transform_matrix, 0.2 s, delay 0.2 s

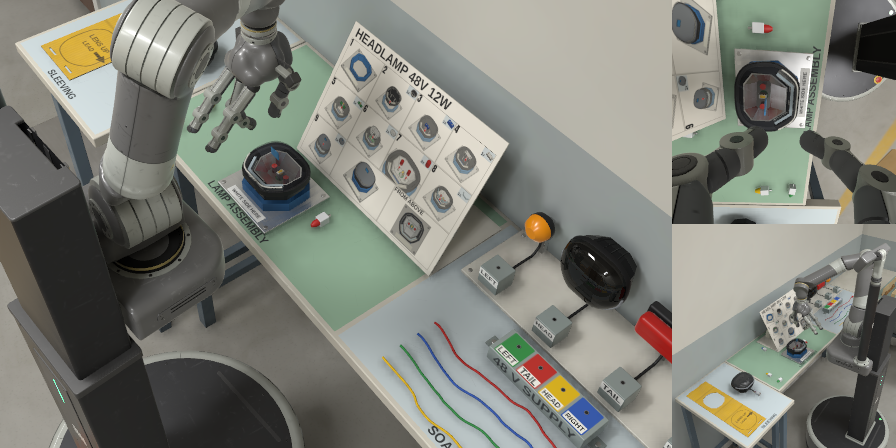R 373 86 231, -3 0 -100, -100 6 3, 29, tips 0 -27 175, 30 124 157, 0 25 178, -30 124 157. Camera -305 -864 1322, 43 47 -77, 75 -66 1
matrix: -0.062 -0.998 -0.029 0.373 -0.998 0.063 -0.004 0.086 0.005 0.029 -1.000 0.231; gripper: 0.029; thumb: 0.000 -0.027 0.175; index: 0.030 0.124 0.157; middle: 0.000 0.025 0.178; ring: -0.030 0.124 0.157

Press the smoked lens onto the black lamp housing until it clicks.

done
